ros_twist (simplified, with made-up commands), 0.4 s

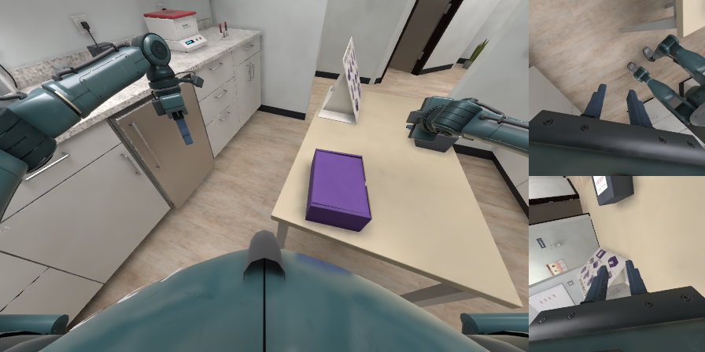R 622 -480 983, 80 -33 -51, -47 18 -86, 30. L 538 227 977, -22 -13 -97, -84 -48 26, 36. Base. Head 0 49. Camera 107 1 1296, 66 0 -75, 0 -100 0

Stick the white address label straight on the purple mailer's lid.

right_twist: {linear: {x: 0.000, y: 0.000, z: 0.000}, angular: {x: 0.00, y: 0.00, z: 0.00}}
right_gripper: {position: 0.030}
left_twist: {linear: {x: 0.000, y: 0.000, z: 0.000}, angular: {x: 0.00, y: 0.00, z: 0.00}}
left_gripper: {position: 0.036}
cmd_vel: {linear: {x: 0.016, y: -0.099}, angular: {z: -0.003}}
head: {pan: 0.00, tilt: 0.00}
